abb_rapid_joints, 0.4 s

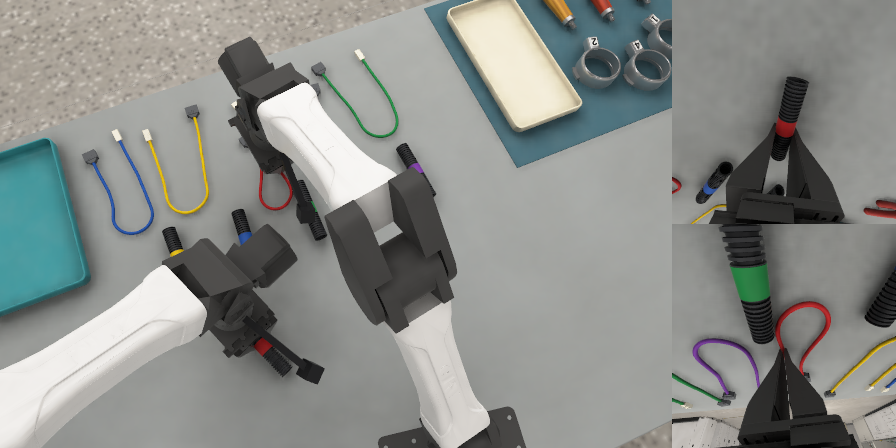R joints 18 44 67 50 89 -1, 523 -144 13, 29 11 -95, -34 94 1, 3. L joints 57 37 80 66 94 89, 260 -63 13, 3 7 -100, -54 84 4, 20. Camera 154 -147 760, 32 -8 -94, -22 -98 1
T_ROB_R: MoveAbsJ [18.5,44.4,67.2,50.3,89.1,-1.2], vmax, fine, tool0;
T_ROB_R: g_MoveTo 3.0;
T_ROB_L: MoveAbsJ [56.5,36.8,80.1,65.6,93.6,89.3], vmax, fine, tool0;
T_ROB_L: g_MoveTo 20.4;

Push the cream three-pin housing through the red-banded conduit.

T_ROB_R: g_MoveTo 0.0;
T_ROB_L: MoveAbsJ [56.5,36.8,80.1,65.5,93.6,89.3], vmax, fine, tool0;
T_ROB_L: g_MoveTo 15.9;
